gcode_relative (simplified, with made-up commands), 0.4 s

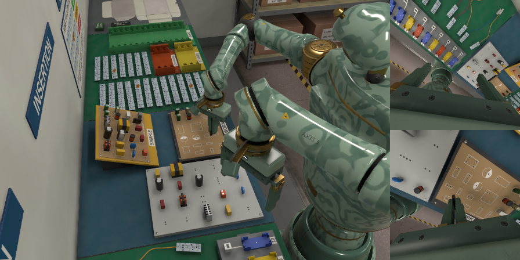R 386 -311 80, 0 1 -100, 67 -74 -1, 5. L 437 165 359, 0 0 -100, 50 -87 0, 110. Base. Camera 627 589 931, -14 -72 -68, -98 20 -1

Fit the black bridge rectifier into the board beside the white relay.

T1 G91 G1 X-10.5 Y-88.9 Z-0.7 A0.0 B0.0 C-27.2 S0.0
